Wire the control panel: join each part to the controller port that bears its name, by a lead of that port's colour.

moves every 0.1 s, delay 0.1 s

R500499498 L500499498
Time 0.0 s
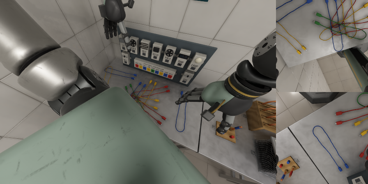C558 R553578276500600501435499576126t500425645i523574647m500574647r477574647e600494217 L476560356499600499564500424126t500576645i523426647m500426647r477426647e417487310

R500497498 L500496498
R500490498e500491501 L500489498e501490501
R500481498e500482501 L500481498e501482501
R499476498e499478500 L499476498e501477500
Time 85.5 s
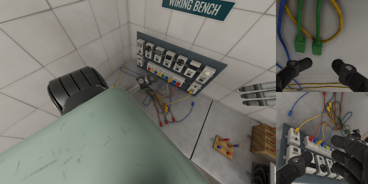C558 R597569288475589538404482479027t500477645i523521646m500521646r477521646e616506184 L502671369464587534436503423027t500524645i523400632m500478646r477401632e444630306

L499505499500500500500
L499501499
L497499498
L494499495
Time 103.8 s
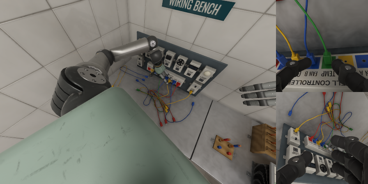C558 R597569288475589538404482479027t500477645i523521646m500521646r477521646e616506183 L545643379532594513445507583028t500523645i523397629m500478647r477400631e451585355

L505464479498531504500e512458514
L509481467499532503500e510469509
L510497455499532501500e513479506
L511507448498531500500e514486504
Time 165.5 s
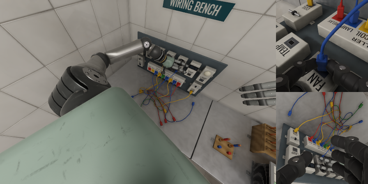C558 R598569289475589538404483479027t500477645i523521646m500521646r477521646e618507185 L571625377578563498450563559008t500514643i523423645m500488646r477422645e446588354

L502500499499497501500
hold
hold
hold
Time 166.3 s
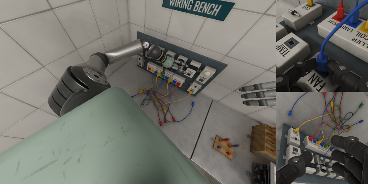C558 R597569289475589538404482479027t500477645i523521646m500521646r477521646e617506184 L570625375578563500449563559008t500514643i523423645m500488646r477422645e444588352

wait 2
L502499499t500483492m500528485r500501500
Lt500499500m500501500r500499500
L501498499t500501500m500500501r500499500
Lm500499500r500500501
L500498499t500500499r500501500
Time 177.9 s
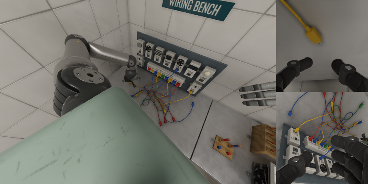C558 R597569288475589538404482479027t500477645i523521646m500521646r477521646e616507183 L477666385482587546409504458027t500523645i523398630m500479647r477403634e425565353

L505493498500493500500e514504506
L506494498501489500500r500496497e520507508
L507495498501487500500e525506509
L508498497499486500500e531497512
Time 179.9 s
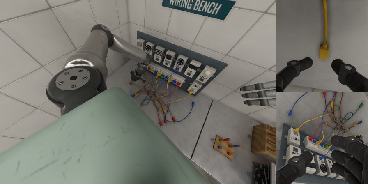C558 R597568288475589538404482479027t500477645i523521646m500521646r477521646e616506183 L483672386465590525448503415027t500523645i523398630m500479647r477398629e453560362

L499514500t500498500m500503500
L500508499t500495500m500506500
Lt500495500
L500502499t500495500m500506500
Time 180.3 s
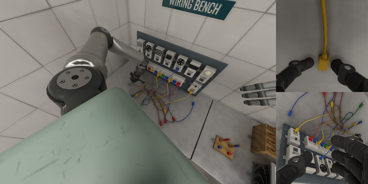C558 R597568288475589538404482479027t500477645i523521646m500521646r477521646e616506183 L483676386466591524448503415022t500522645i523398630m500482647r477398629e453561362

Lt500495500m500506500
Lt500495500m500506500
L500501500t500495500m500506500
Lt500494498m500510496
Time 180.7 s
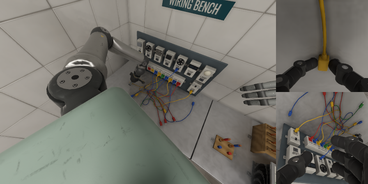C558 R597568288475589538404482479027t500477645i523521646m500521646r477521646e616506184 L483676386466591524448503415013t500518645i523398630m500487648r477398629e453561362

L500500500t500481491i500504504m500529483r500504504
L500498500t500469482i500506505m500544467r500506505
L500494500t500466479m500546462r500506505
L499489499t500468481i500506505m500545465r500506505
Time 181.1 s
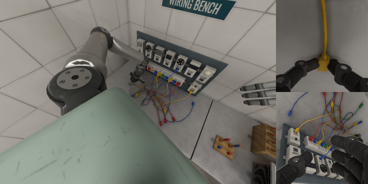C558 R597568288475589538404482479027t500477645i523521646m500521646r477521646e616506183 L483675386467591524447503415008t500516644i523403634m500489646r477402633e452561362

L499485498t500474486i500506505m500539473r500506505
L500482498t500480491i500507505m500532481r500507505
L500483499t500485494i500507505m500525487r500507505
L500489499i500505503
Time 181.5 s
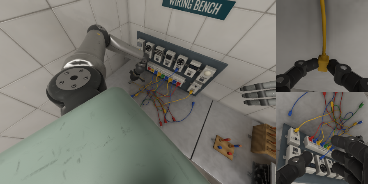C558 R597568288475589538404482479027t500477645i523521646m500521646r477521646e616506183 L483669386467591524447504415009t500516644i523409639m500489646r477409638e450559362

Li500505503r500504503
hold
Li500503502r500501500
L500498499500500499500
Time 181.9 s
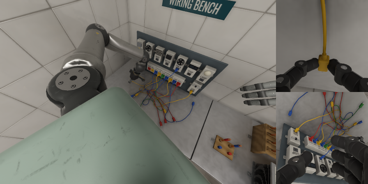C558 R597568288475589538404482479027t500477645i523521646m500521646r477521646e616506183 L483668386467591524448504415009t500516644i523414642m500489647r477414642e449558362

L502496499498503497500
L505494500497508494500
L509491501495513490500i500499499r500495497
L511488502494517486500e465489491
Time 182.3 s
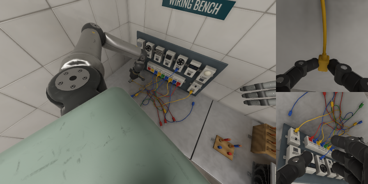C558 R597568288475589538404482479027t500477645i523521646m500521646r477521646e616506183 L484667386474594523441504419009t500516644i523415643m500489647r477417644e445557361

L513486503493522483500t500482492i500499499m500528484
L515485503493525481500t500479490i500502501m500533480
L517484504495526479500t500475488i500503502m500537476
L517485504497526478500t500472485m500541471
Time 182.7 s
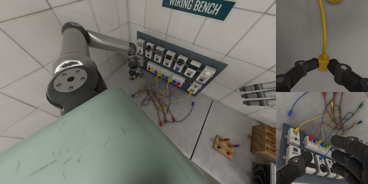C558 R597569288475589538404482479027t500477645i523521646m500521646r477521646e616506183 L492662388507598516420515442009t500516644i523415642m500489646r477413641e428554355

L517486504499526478500t500469482m500544466
L516487504500526477500t500467480i500500499m500547461
L518491503502525477500i500499499
L519495504505524476500i500499499
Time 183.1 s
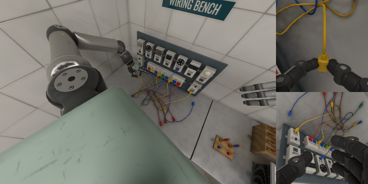C558 R597569288475589538404482479027t500477645i523521646m500521646r477521646e616506183 L500656390543590505413543475008t500515644i523418644m500489646r477412641e416554348

L519499504507523476500i500503501
L520500504509522476500
L521501503511521475500
L521502504511518475500i500503501
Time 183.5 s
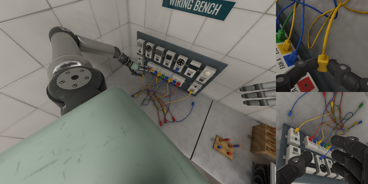C558 R597569288475589538404482479027t500477645i523521646m500521646r477521646e616506183 L512656392575566492436575513008t500515644i523420644m500489646r477412641e419557350

L521503506509515476500
L521504508505513478500
L518505509502508486500
L514506509501503494500
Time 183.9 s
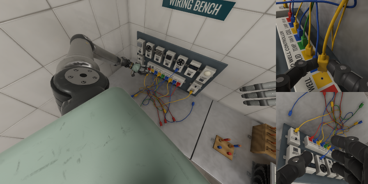C558 R597569288475589538404482479027t500477645i523521646m500521646r477521646e616506183 L520658396589542481464589529008t500515644i523422645m500489646r477412641e433569355

L509502506t500470483m500545465
L502499501500499499500t500475487i500503501m500540473r500501500
Lt500480491i500506503m500533480r500502501
Lt500485494i500504502m500526486
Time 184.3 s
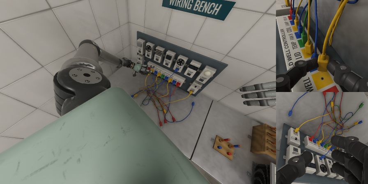C558 R597569288475589538404482479027t500477645i523521646m500521646r477521646e616506183 L522659398590541481466589529009t500516644i523424645m500489646r477414642e436573355

L501499499i500501501r500498498
Li500498499r500495497
L501499499
L501499499i500497499
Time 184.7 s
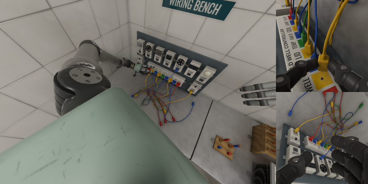C558 R597569288475589538404482479027t500477645i523521646m500521646r477521646e616506183 L522659398590540482466589529009t500516644i523425647m500489647r477417644e436573355

hold
hold
hold
L501498500
L502498501
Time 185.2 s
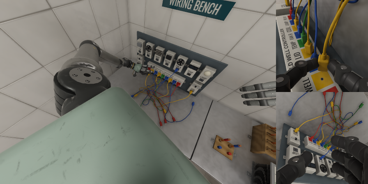C558 R597569288475589538404482479027t500477645i523521646m500521646r477521646e616506183 L523659398590540482466589529009t500516644i523423646m500489647r477413642e436573355

L503498502
L503499503
L503499503
L503499503
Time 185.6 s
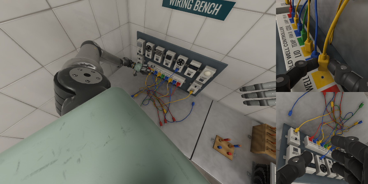C558 R597569288475589538404482479027t500477645i523521646m500521646r477521646e616506183 L524659400590540482466589529009t500516644i523423646m500489647r477413642e438574356

L503498503
L503498502
L503498503
L503499503
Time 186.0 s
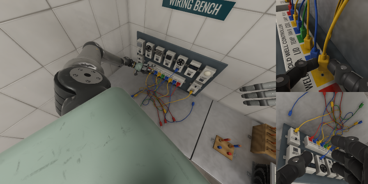C558 R597569288475589538404482479027t500477645i523521646m500521646r477521646e616506183 L525659402590540482466589529009t500516644i523423646m500489647r477413642e440575356

L503499502
L503499503
L503498503
L503498503
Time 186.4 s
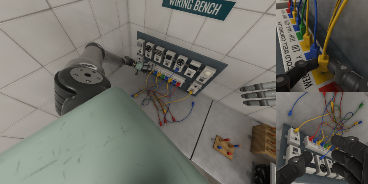C558 R597569288475589538404482479027t500477645i523521646m500521646r477521646e616506183 L526659404590540482466589529009t500516644i523423646m500489647r477413642e441577356

L504498503
L505498503t500480491i500500499m500530482r500498499
L505499503t500477489m500535478
L505499504t500474486m500539473
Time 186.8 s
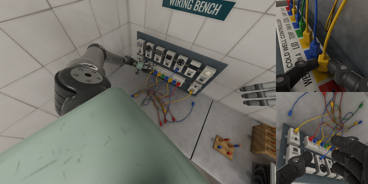C558 R597569288475589538404482479027t500477645i523521646m500521646r477521646e616506183 L528659405589541481466589529009t500516644i523423646m500489646r477413641e443578356

L506498505t500471484m500542469
L507498505t500468482i500499500m500546464
L508499505t500468480m500547461
L508499505e513506500
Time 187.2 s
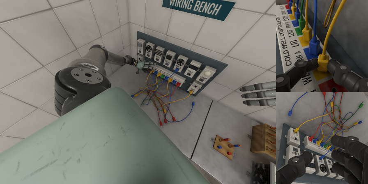C558 R597569288475589538404482479027t500477645i523521646m500521646r477521646e617506184 L529659407589541481466589529008t500515644i523422645m500489646r477412640e446580357

L509499506501499500500t500468480
L511499507
L512499509
L513499510
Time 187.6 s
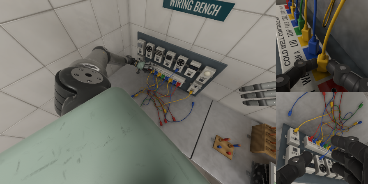C558 R598569289475589538404483479027t500477645i523521646m500521646r477521646e617507185 L530660408589541481465589529008t500514643i523422645m500488646r477412640e450582357

L501501501500500500500 B500500500
hold
hold
hold
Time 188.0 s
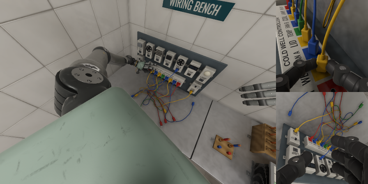C558 R598569289475589538404482479027t500477645i523521646m500521646r477521646e616507184 L529660407589541480466589529008t500513642i523422645m500487646r477412640e448582356

L503500501
hold
hold
L502500501
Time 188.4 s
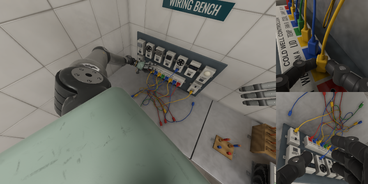C558 R597569289475589538404482479027t500477645i523521646m500521646r477521646e616507184 L529660407589541480466589529008t500513642i523422645m500487646r477412640e448582356

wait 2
L501500500t500482492m500531483
L500500500t500498499m500504499
Lt500501500m500500501
L499499500m500501500
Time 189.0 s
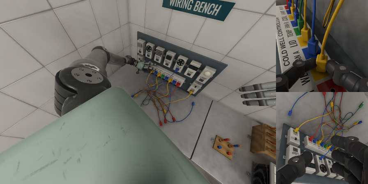C558 R597569288475589538404482479027t500477645i523521646m500521646r477521646e616507184 L529660407589541480465589529010t500514643i523422645m500486647r477412640e447581356

L499498499t500501500m500501499
L497497499t500499500m500503499
L491495499t500503500m500500499
L484493498t500507501i500493497m500496499r500496497
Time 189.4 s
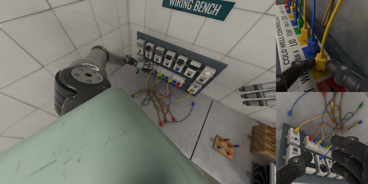C558 R597569288475589538404482479027t500477645i523521646m500521646r477521646e616506183 L528660407589541480465589529013t500515643i523422645m500484648r477412640e446580356

L473490490502501501500t500509501i500486492m500494498r500493495
L467488482505504503500t500507502i500486492m500494500r500493495
L474489481513508505500i500487491m500497500r500492494
L486492482519512506500t500501501i500489492r500494495e483465501
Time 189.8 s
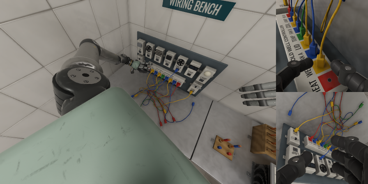C558 R597569288475589538404482479027t500477645i523521646m500521646r477521646e616506183 L516656403587545480464586535026t500522644i523410638m500479646r477405636e437572356

L492494483523516506500i500491493e484472498
L492495483525520506500r500496496e485479496
L492494483525522505500i500496497e488485496
L492494483525524505500i500497498e491489496
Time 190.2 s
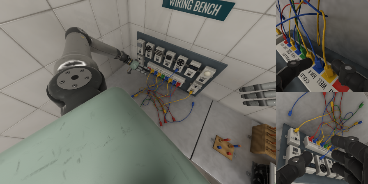C558 R597569288475589538404482479027t500477645i523521646m500521646r477521646e616506183 L512654395576561477474561575026t500523645i523400631m500479646r477402634e427557354

L491494483524525505500r500495496e493494497
L492493483524525504500i500499499
L493494482523525504500
L493494482522526504500r500496497
